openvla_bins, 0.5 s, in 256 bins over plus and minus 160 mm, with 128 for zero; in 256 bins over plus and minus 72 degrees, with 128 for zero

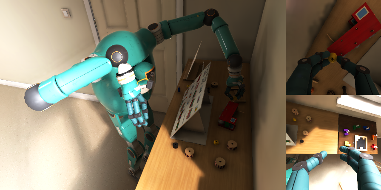R 2 84 708, 36 89 28, -29 39 -87, 31, tips 0 -25 145, 12 24 146, -12 24 147. L 533 11 1174, 24 80 55, -96 28 0, 15, tips 0 16 145, 12 -16 146, -12 -16 146. Base. Camera 907, -11 -77 -62

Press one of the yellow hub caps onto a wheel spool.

128 128 128 128 128 128 63 128 128 128 128 128 128 128 128 128 89 163 110 135 121 135 0 128 128 128 128 128 128 128 128 128 128 128 128
